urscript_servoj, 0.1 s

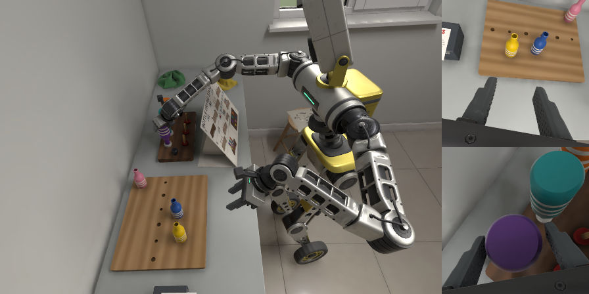R joints 93 20 -123 46 -103 68 96, 659 -332 164, 30 -51 -81, -86 -50 0, 72. L joints 64 70 -48 121 -106 73 25, 481 255 316, 59 -25 -77, -38 -92 0, 46. Torso joints 418. Base. Camera 595 674 1003, -15 -67 -73, -96 26 -5
servoj([1.6233, 0.3444, -2.1536, 0.8085, -1.8026, 1.1871, 1.6680]) # right
rq_move(89) # right
servoj([1.1094, 1.2142, -0.8404, 2.1109, -1.8513, 1.2660, 0.4444]) # left
rq_move(147) # left
set_torso([0.418])
set_base([0.000, 0.000, 0.0000])

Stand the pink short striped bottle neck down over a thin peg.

servoj([1.6354, 0.3493, -2.1517, 0.8183, -1.8005, 1.1959, 1.6651]) # right
set_base([0.000, 0.000, -0.0002])
